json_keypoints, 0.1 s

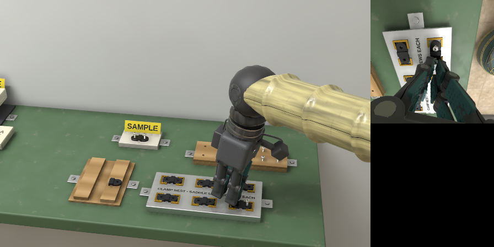R 796 -90 844, 1 17 -98, -100 9 0, 7. Camera -6 -358 1533, 77 34 -54, 41 -91 0
{"arm": {"points": [795.1, -110.6, 962.6, 809.6, -91.1, 844.4, 783.2, -88.8, 844.5]}}

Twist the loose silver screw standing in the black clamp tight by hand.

{"arm": {"points": [794.1, -110.8, 962.3, 807.7, -92.7, 844.1, 788.1, -88.5, 844.2]}}
